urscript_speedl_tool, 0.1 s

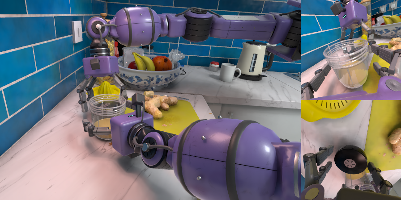R -127 296 605, 14 96 -24, 97 -18 -17, 112. L -103 283 515, -58 17 79, 81 0 59, 123. Camera 338, 3 39 92, 100 -7 0

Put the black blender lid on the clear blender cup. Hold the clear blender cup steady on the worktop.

speedl(in_tool([0.000, 0.000, 0.000, 0.00, 0.00, 0.00]), a=5) # right
rq_move(90) # right
speedl(in_tool([0.000, 0.000, 0.000, 0.00, 0.00, 0.00]), a=5) # left
rq_move(84) # left
